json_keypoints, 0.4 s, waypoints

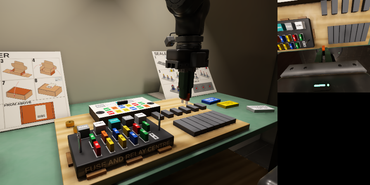R 387 76 153, 0 -1 -100, -3 -100 1, 8. Camera 71 415 270, 83 -50 -25, -51 -86 0
{"arm": {"points": [387.1, 76.7, 273.0, 387.5, 89.7, 152.9, 386.7, 62.0, 153.1]}}

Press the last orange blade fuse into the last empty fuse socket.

{"arm": {"points": [387.1, 169.1, 249.8, 387.1, 179.3, 129.9, 386.5, 159.3, 129.8]}}
